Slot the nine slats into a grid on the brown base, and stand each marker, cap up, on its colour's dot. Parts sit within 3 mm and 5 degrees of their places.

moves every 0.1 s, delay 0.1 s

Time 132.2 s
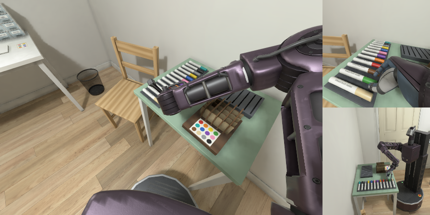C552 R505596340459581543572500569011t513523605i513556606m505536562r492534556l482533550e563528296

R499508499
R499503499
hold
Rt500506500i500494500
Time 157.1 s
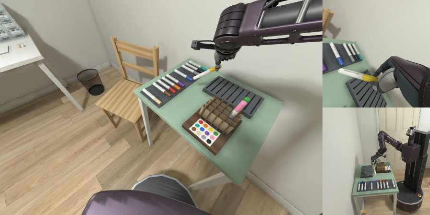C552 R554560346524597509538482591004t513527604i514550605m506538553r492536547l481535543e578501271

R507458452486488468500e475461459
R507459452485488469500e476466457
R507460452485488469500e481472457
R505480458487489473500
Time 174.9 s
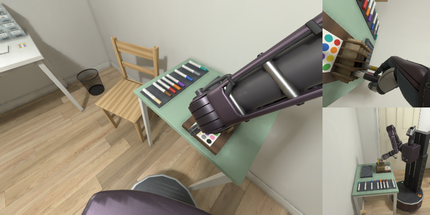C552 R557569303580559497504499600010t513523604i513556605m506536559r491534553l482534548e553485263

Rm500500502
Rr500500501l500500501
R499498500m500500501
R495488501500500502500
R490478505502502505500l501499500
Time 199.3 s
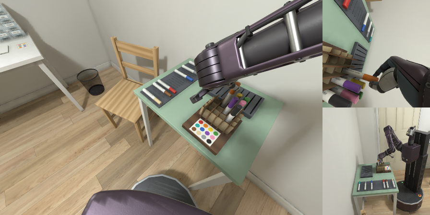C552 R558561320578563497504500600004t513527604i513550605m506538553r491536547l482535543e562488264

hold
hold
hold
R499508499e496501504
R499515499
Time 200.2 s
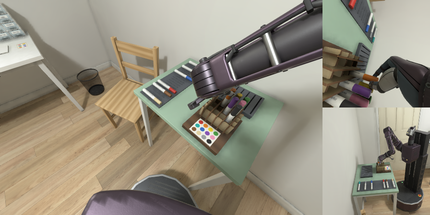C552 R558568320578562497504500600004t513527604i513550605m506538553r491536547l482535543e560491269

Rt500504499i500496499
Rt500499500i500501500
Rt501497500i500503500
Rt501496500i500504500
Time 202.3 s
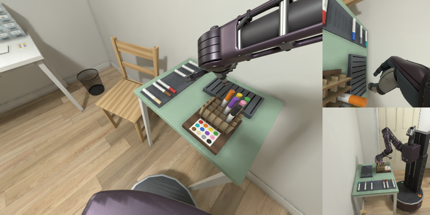C552 R555563333557582498518490598011t513523604i513556606m505536562r491534556l482532550e566493269

R500508548515513530500e527533519
R500513547514513530500e527539521
R500518547514513530500e527546522
R500523547515513530500
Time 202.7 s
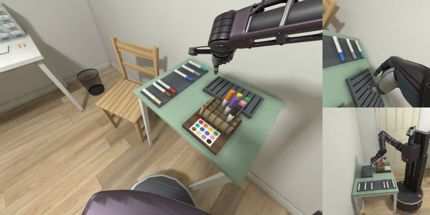C552 R554567353517598508542485590011t513523604i513556606m505536562r491534556l482532550e577508278

R500528547515513530500
R500532546515513529500
R500534545515513529500
R499536544515512529500
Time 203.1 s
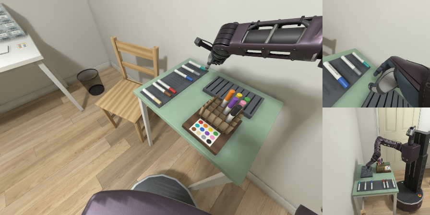C552 R553576369486596523559489580011t513523604i513556606m505536562r491534556l482532550e581521284

R499537538513510525500
R498536526509507517500e496536512
R498528513505504510500
R497515504
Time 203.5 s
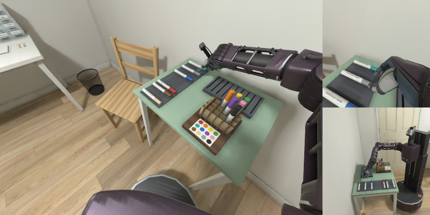C552 R553589384462583540571499570011t513523604i513556606m505536562r491534556l482532550e581537290

hold
hold
hold
hold
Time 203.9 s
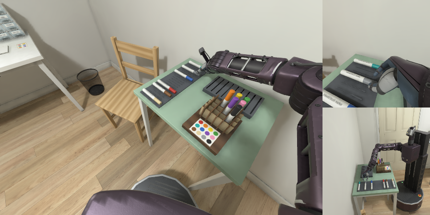C552 R552593386459581542572500569011t513523604i513556606m505536562r491534556l482532550e580540291

R499488497
R501477491500498499500
R504467477500494499500
R506466462499489498500e531472469
R508464452499486498500e536470460
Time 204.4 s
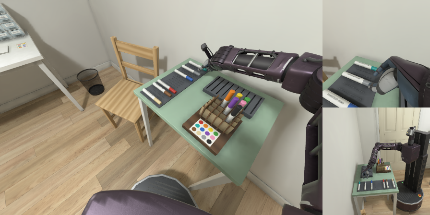C552 R553586382459581541570500571011t513523604i513556606m505536562r491534556l482532550e584536288

R508465448499485497500e535473456
R508467447498485497500e533479453
R508468446498484497500e530483452
R508470444498484498500e529488449
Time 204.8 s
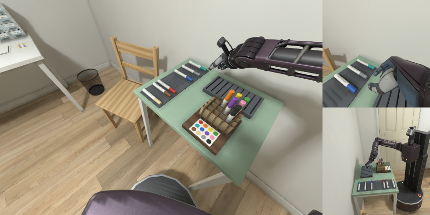C552 R556574364455583533557498582011t513523604i513556606m505536562r491534556l482532550e597526273

R509474443498483498500e527494448
R509478441498483497500
R509482441498482497500
R509486440498482497500
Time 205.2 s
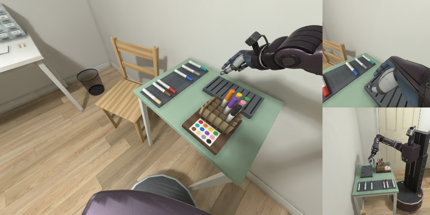C552 R560563343452585522539498592011t513523604i513556606m505536562r491534556l482532550e607523253

R509490439498482497500
R509493439498482497500
R508496443498483497500
R506503456498486498500
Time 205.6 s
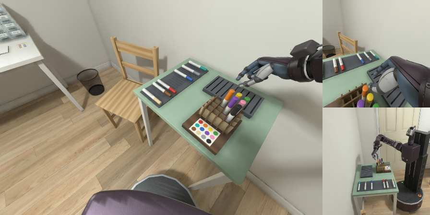C552 R564559320452587510518498598011t513523604i513556606m505536562r491534556l482532550e614530235

R503510472498491499500
R501510487
R500506495
hold
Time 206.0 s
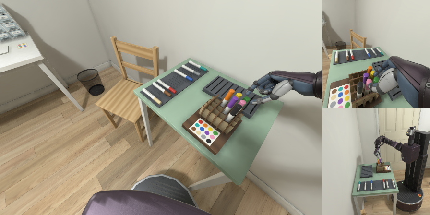C552 R566562308453588503505499600011t513523604i513556606m505536562r491534556l482532550e617537225

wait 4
R499499501
hold
hold
hold
R497503500
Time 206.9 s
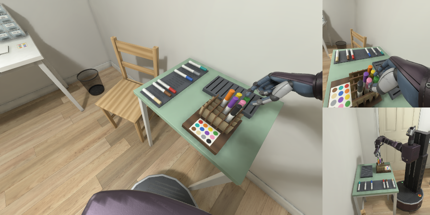C552 R566562307453588502504500600011t513523604i513556606m505536562r491534556l482532550e617537225

R495507501e500499500
R494509501500499499500e500498501
R494509501e500498501
R494509500
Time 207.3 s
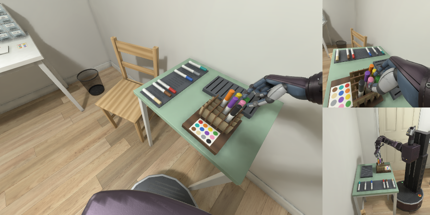C552 R565565308453588502504500600011t513523604i513556606m505536562r491534556l482532550e617537225

R494509500
hold
hold
R499501500
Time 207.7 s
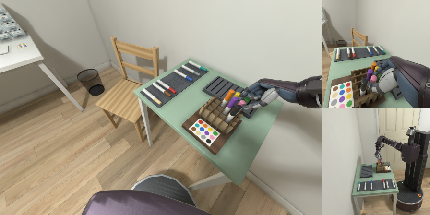C552 R563567308453588502504500600011t513523604i513556606m505536562r491534556l482532550e617537226

Rt500505500i500494500
R499500500
Ri500493500
Rt499500500i500498499
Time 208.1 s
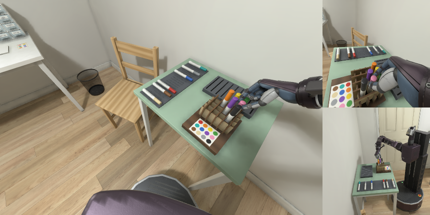C552 R563568308453588502504500600006t513526605i513552606m505537562r491534556l482532550e617537226

Rt500505498i501493497r500500499l500500499
Rt501512496i502488495m500500497r500500497l501500498
R499499500t502516495i503486495
R499494500i502487495l501500498
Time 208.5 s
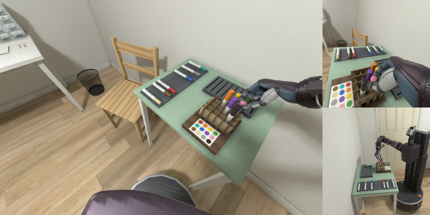C552 R563568308453588502504500600004t513526604i514550605m505537560r491534553l482532549e617537226

R499487500m500500497r500500498l501500498
R499477500i501486495r500500498
R499473500m500500497r500500498l500500498
R499479500
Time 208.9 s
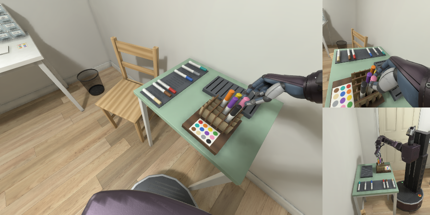C552 R563560308453588502504500600004t513527604i513550605m505537557r492534551l483533546e616535226

R499490500m500500498r500500498l500500498
Rm500500498r500500498
hold
Rm500500498r500501498l500501499
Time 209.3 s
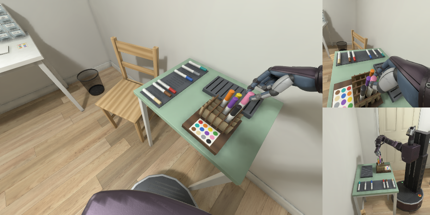C552 R563558308453588502504500600004t513527604i513550605m505537555r492533549l482533545e616534226

R499504500
R499510501499500500500
R499516501
R499518500
R499517500
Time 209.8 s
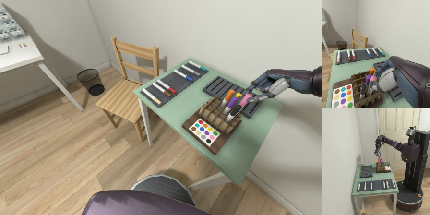C552 R563561308453588501504500600004t513527604i513550605m505537553r492534548l482533544e616535227

R499515499
R499511500
R499508500
R498505500t501507498i501493498
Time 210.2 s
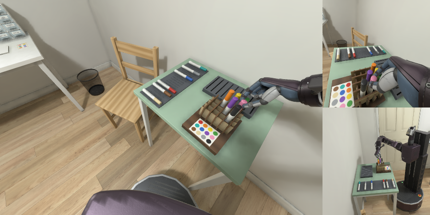C552 R563567308453588501504501600004t513527604i513550605m505537553r492534548l482534544e617538226

Rt499500500i500499500
R499501500t500498500i500502500
Rt500496500i500504500
hold
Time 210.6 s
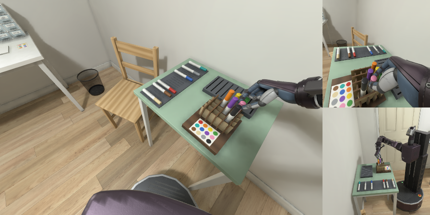C552 R563568308453588501504501600007t513525604i513551606m505537553r492534548l482534544e617538226

Rt500499500i499503500
Rm500498503r500500503l500500502
Ri500501500m500499506
Ri500501500m500500505
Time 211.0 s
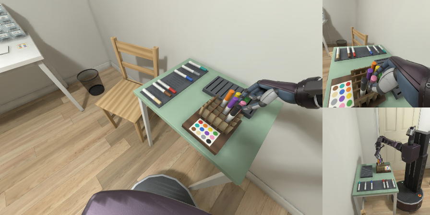C552 R563568308453588501504501600010t513523604i512555605m505536555r492534550l482533545e617538226

Rm500500503r500500504l500499504
Rm500500502
Rm500500502r500500504
Rm500500502r500500502
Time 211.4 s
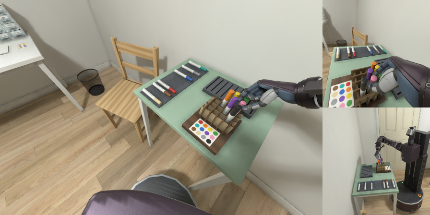C552 R563568308453588501504501600010t513523604i513556606m505535559r492534554l482532549e617538226

R499498500l501500501
R502488502500501501500m500501501
R504478507500502501500m500501501e497488503
R501477526500507501500m500501501e495479517
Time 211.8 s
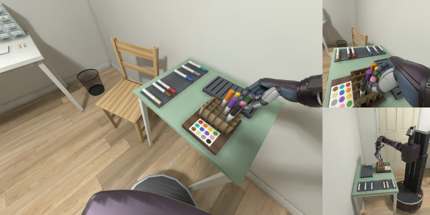C552 R564566308453588502504500600010t513523604i513556606m505536561r492534555l482532550e617538226

R495484545501513502500m500501501e491472533
R490491559501517503500
R489495563502518503500
R489500563502519502500
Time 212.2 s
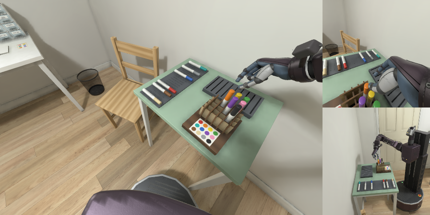C552 R562560325451587509520501598011t513523604i513556606m505537562r492534555l483532550e614528237

R489506563502519503500
R488514562502519503500e473488552
R489521560502518503500e472495551
R489528557502517502500e471503550
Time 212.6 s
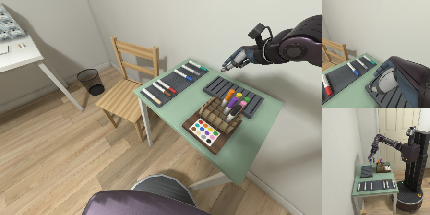C552 R558563351452584523544500590011t513523604i513556606m505537562r492534555l483532550e602521261

R490532555503516502500e471512550
R490537553503516502500e470519548
R490539551502515502500e468525546
R490541549502515502500e465529544
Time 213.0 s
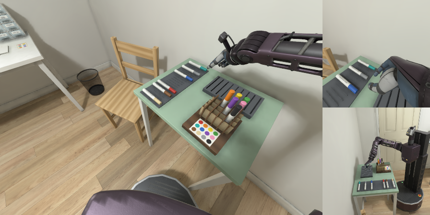C552 R555575369455583533559500581011t513523604i513556606m505537562r492534555l483532550e594524275

R490541545502514502500
R492538533502511501500
R495533519501507501500
R498521508
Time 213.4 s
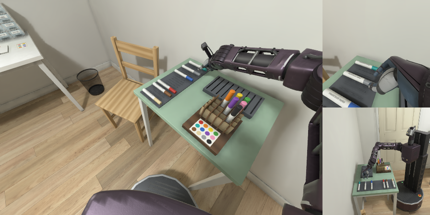C552 R552590385459581541571501570011t513523604i513556606m505537562r492534555l483532550e580537290

hold
hold
hold
R499506500
R499512500
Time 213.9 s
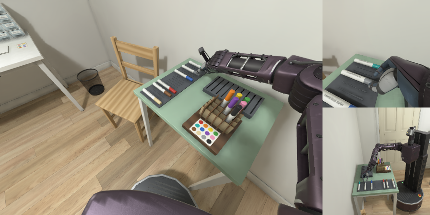C552 R552593386459581542572501569011t513523604i513556606m505537562r492534555l483532550e579540291

R499515500
R499513499
R499508499
R499503499
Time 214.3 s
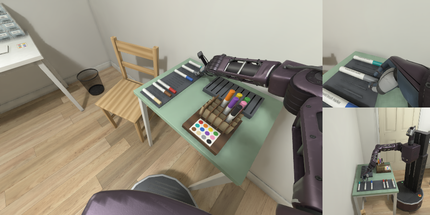C552 R552598386459581542572501569011t513523604i513556606m505537562r492534555l483532550e579542292

hold
Rt500505500i501495500
hold
Ri500494500
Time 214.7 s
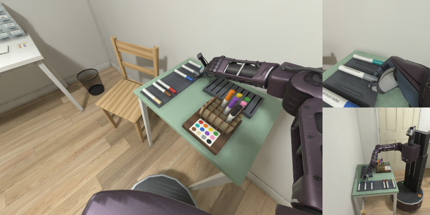C552 R552599386459581542572501569008t513525604i513554606m505537562r492534555l483532550e579543292

Ri500497500
Rt500505499i500493498
Rt501510497i502488496m500500497r500500498l500500498
Rt501515495i502485494
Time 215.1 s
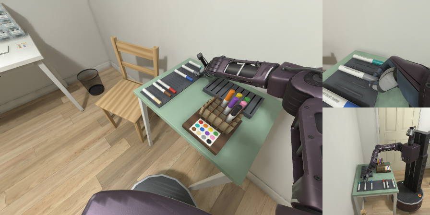C552 R552599386459581542572501569005t513527605i513551606m505537561r492534555l482532549e579543292

Rt501512496i502488496r500500497l501500498
Rt500507498i501493498m500500497l501500498
Rt500506498i501495498r500500498
Rm500500497r500500498l500500498
Rm500500497r500500498
R499492499r500500498l500501499e499493500
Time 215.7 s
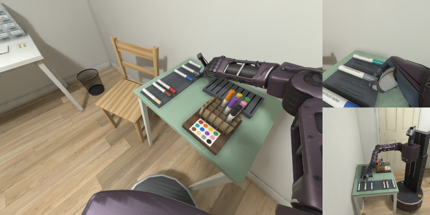C552 R552599386459581542572501569005t513527604i513551605m505537556r492534551l483533546e579543292

R499480498500499499500e500485498
R497466489498497494500e503471492
R494457474494494486500e504459487
R491453460491491478500i501493498r499501499l500501499e502449483
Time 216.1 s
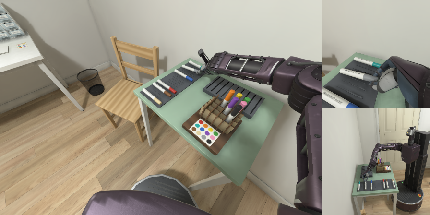C552 R552593385460582541571500570005t513527604i513552605m505537555r492534550l483533545e580538291

R489453453488489474500t500508498i501491498e498447480
R488455450487489473500t501509497i502490497m500501499r500501498e494449479
R488457449487488473500t501511496i502489496l500501499e490451478
R487458447487488472500t502513496i502487495m500500499
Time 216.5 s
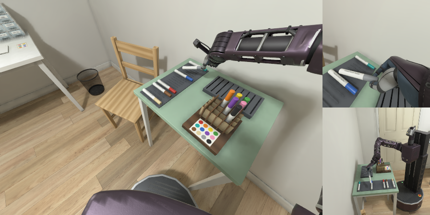C552 R549576369483595526560489579004t512527604i513551605m505537554r492535549l482534544e580519284

R486460445486487470500t502514496i502486495m500500499r500501499
R486465444485487470500l500500499e478458476
R486469444485487469500e469455472
R486473443485487469500e466457470
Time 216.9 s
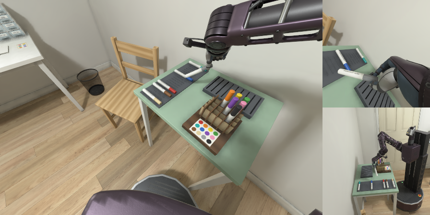C552 R546562349516598510542484589004t512528604i514551605m505538553r492536547l482535543e574503275

R486478443486488469500e465463471
R487482443486488469500e461466468
R487485443485488469500e459469467
R495489446486489472500e470476469
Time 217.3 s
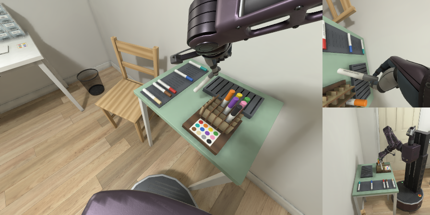C552 R543553327552585500520487597004t512528604i514551605m505538553r492536547l482535543e561488264

R508495452488490476500
R522502466491493483500
R529506481495496490500
R524507494
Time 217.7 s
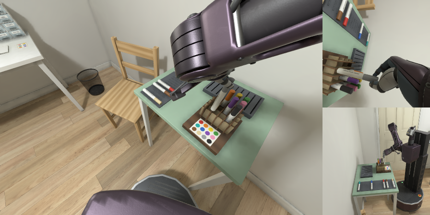C552 R546550309576565498505498600004t512528604i514551605m505538553r492536547l482535543e555481254

R514505499t502509497i500491497
Rt502505498i500495498
Rm500500501l500500501
R498499500r500500501
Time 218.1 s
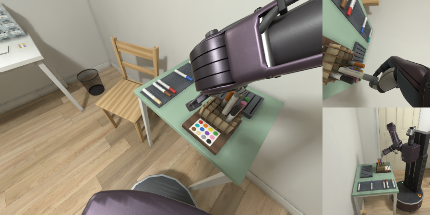C552 R552552308578562498503499600005t513527604i513551605m505538553r492536547l482535543e559482252

hold
R500500500499500501500
R502501500498500501500
R502503500
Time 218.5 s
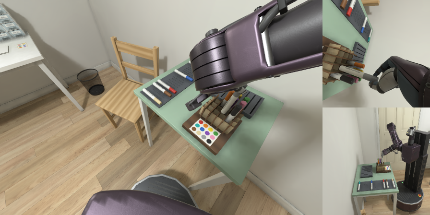C552 R552552308578562497504500600005t514527604i513552605m506538554r492536548l481535543e560482252

R501505500
R499506500
R498506500
R498506500
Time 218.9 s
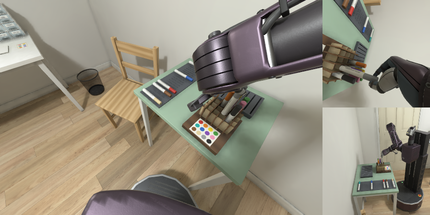C552 R553553308578563496504501600005t514527604i513552605m506538554r492536548l481535544e560482254

R499506500
R499507500t499506499m500499501l501499501
R499507500
R499507500
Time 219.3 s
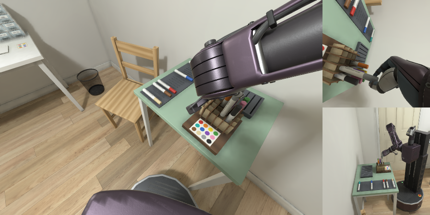C552 R553556308578563497504501600005t513527604i513552605m506537554r492536548l482534544e560483256

R499506500
hold
hold
hold
